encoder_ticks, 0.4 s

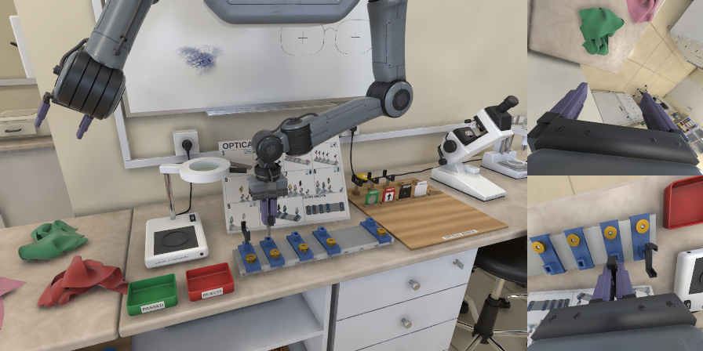R joints 2 17 -102 97 6 -80 87, -18 28 118, 0 0 -100, -15 99 0, 11. L joints -41 17 33 129 14 -88 0, 191 592 351, 0 57 -82, -48 72 50, 94. Torso joints 672. Base. Camera -766 142 562, 91 -13 -39, -14 -99 -2
2073,2240,888,3149,2113,1140,3038,11,1577,2241,2423,3514,2206,1047,2052,94,672,0,0,2048

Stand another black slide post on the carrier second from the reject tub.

2069,2235,893,3122,2112,1162,3036,0,1578,2241,2424,3514,2206,1047,2051,94,672,0,0,2048
